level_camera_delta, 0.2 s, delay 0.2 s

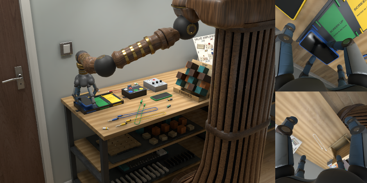R 670 654 2333, 0 100 0, -83 0 -55, 195, tips 0 -110 179, 109 0 179, 0 109 179, -109 0 179. L -335 871 1912, 1 100 0, 83 -1 56, 64, tips 0 41 178, 116 0 177, 0 -43 178, -116 0 177. Base. Camera 938, 0 39 92, 100 1 0

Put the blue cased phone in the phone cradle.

R500500500500500500500i500500500m500500500r500500500 L500501500500500501485t500486495i500500499m500521492r499500499 B500500500
